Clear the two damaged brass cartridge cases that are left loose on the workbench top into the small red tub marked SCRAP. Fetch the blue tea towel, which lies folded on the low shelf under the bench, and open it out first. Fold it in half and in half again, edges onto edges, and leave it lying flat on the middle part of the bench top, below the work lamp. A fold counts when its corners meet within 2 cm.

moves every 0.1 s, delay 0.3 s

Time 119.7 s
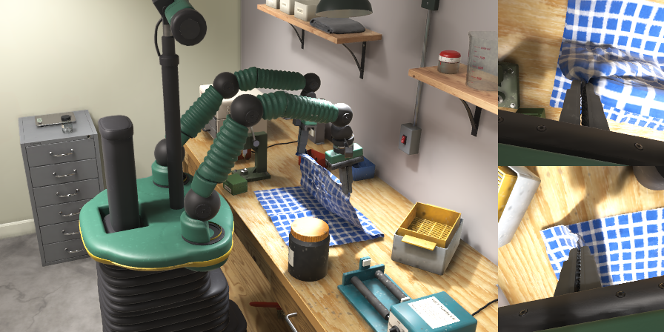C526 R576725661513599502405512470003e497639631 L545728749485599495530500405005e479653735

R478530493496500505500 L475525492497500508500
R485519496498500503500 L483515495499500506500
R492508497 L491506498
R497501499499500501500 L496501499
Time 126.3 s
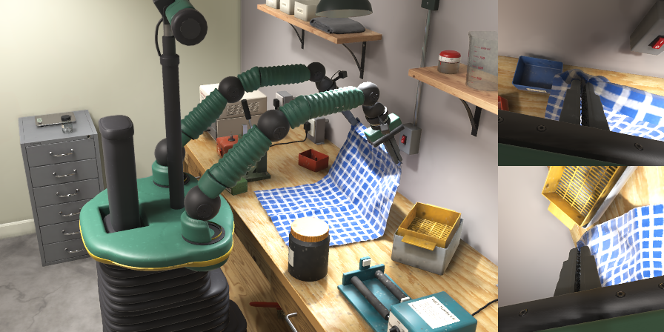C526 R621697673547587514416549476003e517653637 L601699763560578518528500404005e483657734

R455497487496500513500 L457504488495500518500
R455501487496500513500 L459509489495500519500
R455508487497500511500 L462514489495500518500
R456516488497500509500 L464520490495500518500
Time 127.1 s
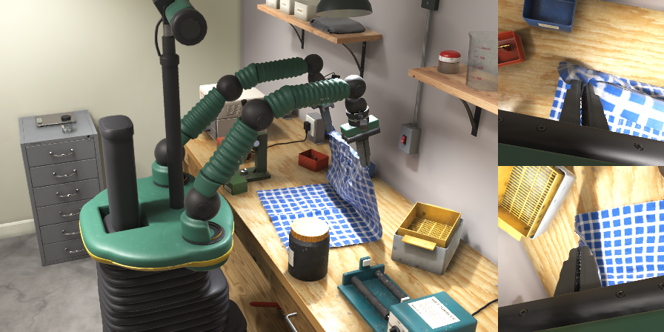C526 R589700664520598506406521473003e500641632 L572706755522597506528500404005e482656734

R470541491497500506500 L463536490495500516500
R471542491496500505500 L462537490496500515500
R471542491496501504500 L461535490496500514500
R472542491496500504500e502501498 L461534491496500513500
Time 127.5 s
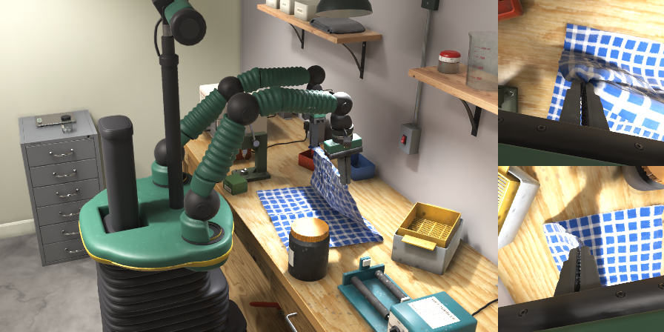C526 R575716660511599502405511472003e494637630 L558721751496600499528500404005e483657735

R473540492496500504500 L463533491496499512500
R477534492496500503500 L469528492497500511500
R483524494497500502500 L477519494498500508500
R489514497 L486510497499500505500
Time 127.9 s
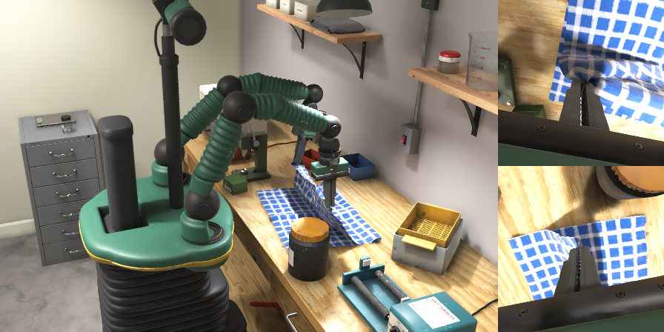C526 R563735656505600497404504472003e493637630 L542737747477597493528500404005e482656736

L493504499
hold
L499498500
hold
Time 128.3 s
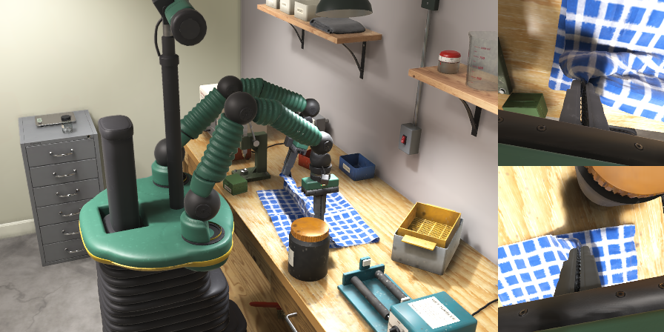C526 R557745654502600494404500472003e493637630 L534745745467594490528500404005e482657736

hold
R499499499
hold
hold
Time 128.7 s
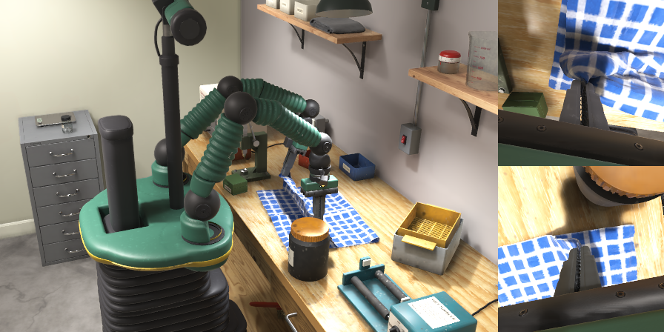C526 R557745654502600494404500472003e493637630 L533745745467594490528500404005e482657736

hold
R496503499 L493504499501500497500
R492509498500501500500 L487511497502501494500
R485517496500502500500 L477520495503502489500
R481523494500502500500 L469527494504502485500
R479527493499502500500 L465531493504502484500
R479527493499503500500 L466530492504502484500
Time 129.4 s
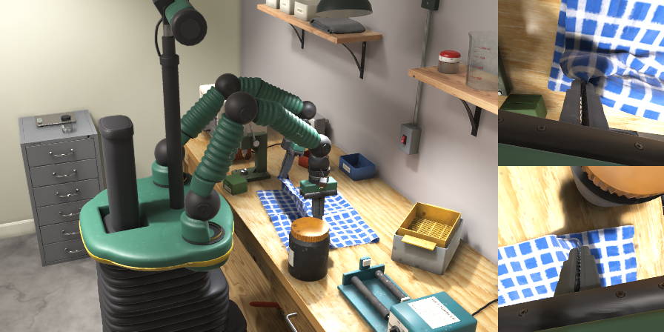C526 R555748654502600494404500473003e493637630 L530748744473596492527500404005e476650734

R484521495 L474523495504502488500
R489513496500501500521 L482515497503501492500
R490505496 L490510497
R488499497500500500538 L495509496
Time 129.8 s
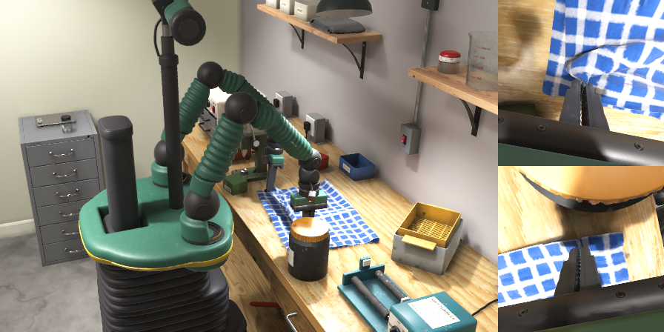C526 R546760651501600493403500476003e494638631 L517762741495600498524499403005e462640730

R486497497 L497508496
R486496497 L496508497500501500513
R491496499 L495508501
R497495501 L495507507499500501530
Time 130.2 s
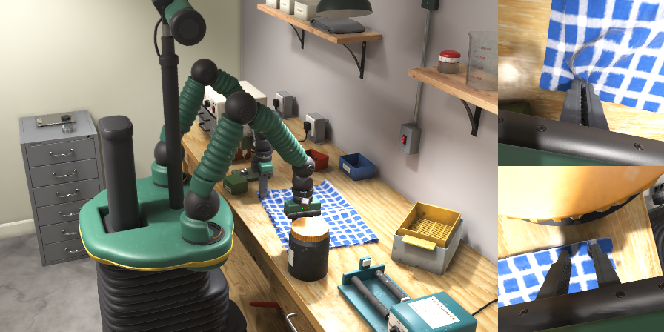C526 R542762650501600493403500477045e492637631 L513766739500600500523500403004e461640729

R503492502 L497501510
R507487502 L497501510500500500520
R513482502 L497501511
R519478503 L497501509
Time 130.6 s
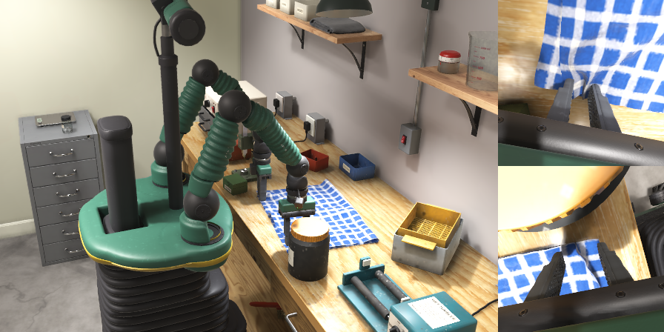C526 R539760649501600493403500477048e489636630 L512768741500600500523500403033e462640731

R518481502 L497501506
R513488501
R506494501 L498501502
hold
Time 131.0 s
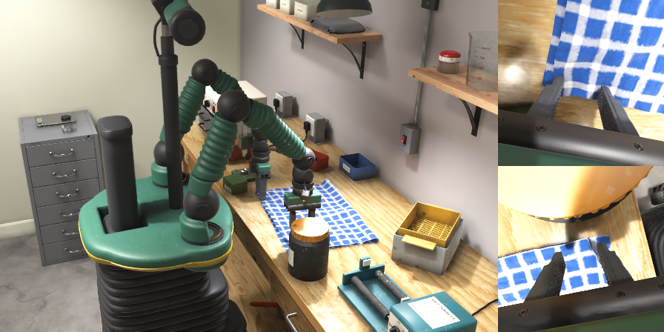C526 R546753650501600493403500477048e489636630 L511768744500600500523500403050e461640732

hold
hold
hold
hold
R499499501
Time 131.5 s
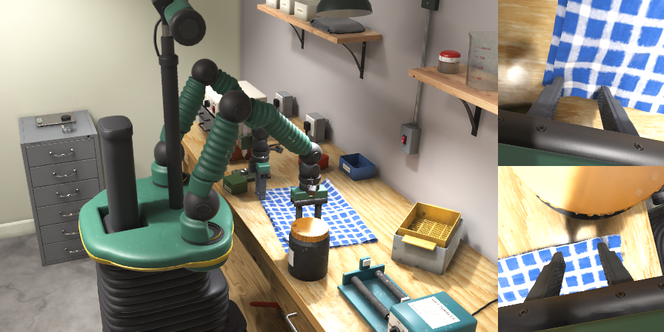C526 R548751650501600493403500477048e490636630 L511768744500600500523500403050e461640732

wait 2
R498502504501500503462
R496507506502501507500
R495515507503501509500
R496522506503500509500
R497525504
R498525502500500502500
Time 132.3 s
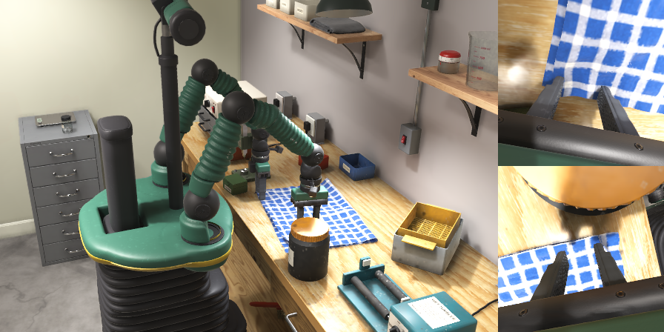C526 R547754652495600495403494477023e496638631 L511768744500600500523500403050e461640732

R499521501
R499515501500500499513
R496508500501500498500
R493502499501500497520
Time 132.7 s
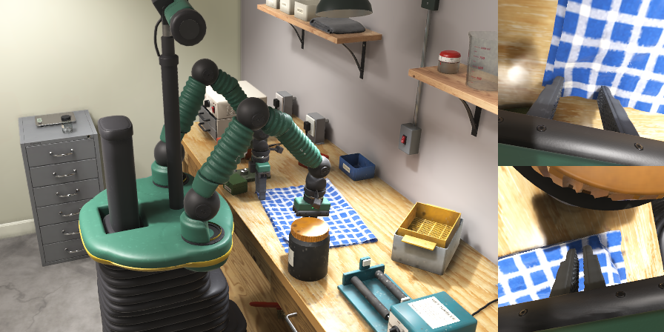C526 R546765653487599497404487477009e504643632 L511768744500600500523500403050e461640732

R492502499501500496500
R493502499501500496513
R491501498
R492501498500500499513
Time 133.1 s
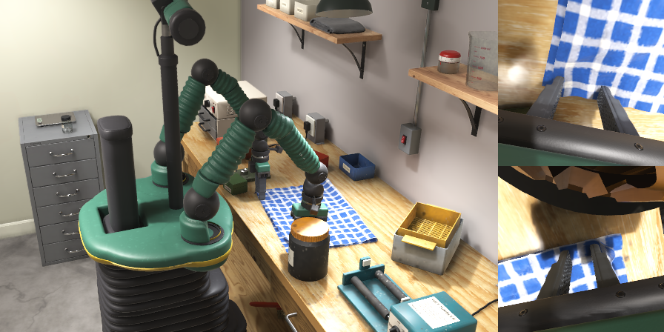C526 R545767653491600498403491477035e502642632 L511768745501600500523500403050e461640732

R491501498500500499500
R492502498501500499500
R494502499501500498500
R496502499501500497500
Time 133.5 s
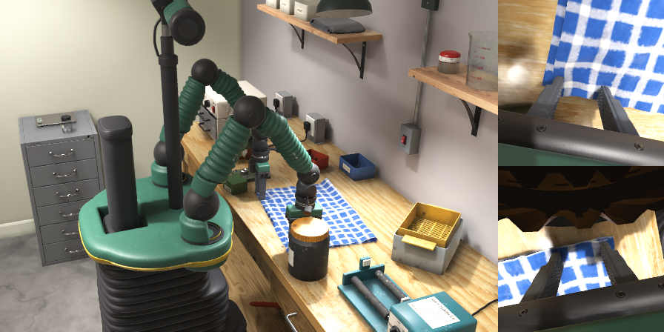C526 R542767652496600499403495477060e499640631 L511768745500600500523500403050e461640732

R497502500
L499501501501499501500
L499501502
L499501504501500500500
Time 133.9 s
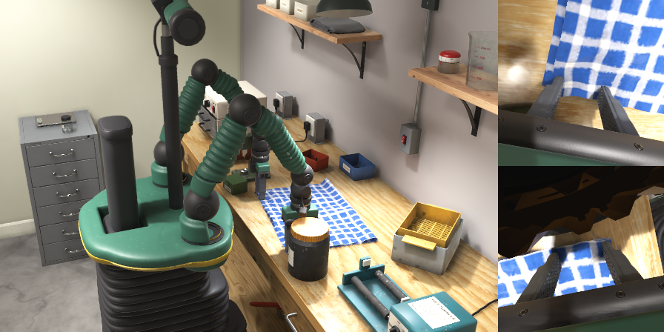C526 R541768652500600500403500477060e496639631 L511768745500600500523500403050e461640732

L498501505
L498501506
L497501508
L497501509
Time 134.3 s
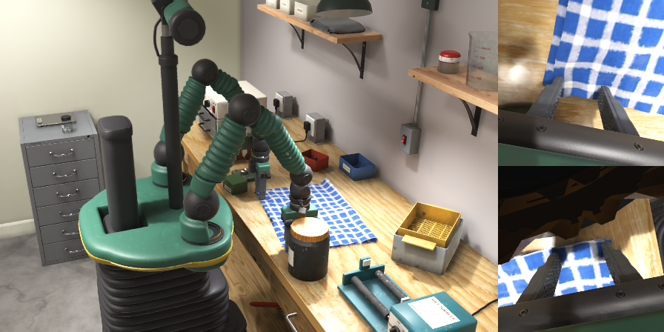C526 R541768652500600500403500477060e496639631 L511768745500600501523501403050e461640732

L497501508
L498501507
L498501507
L498500506501500501494
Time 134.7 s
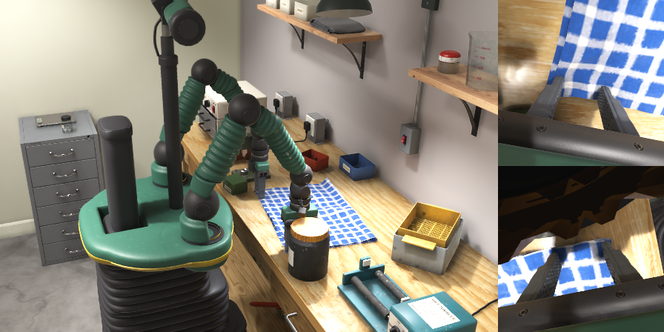C526 R541768652500600500403500477060e496639631 L510768748500600501523501403051e461640733

L498495505500500501500
L499489502
L500485500
R498501499500500500500 L499484499500500500500
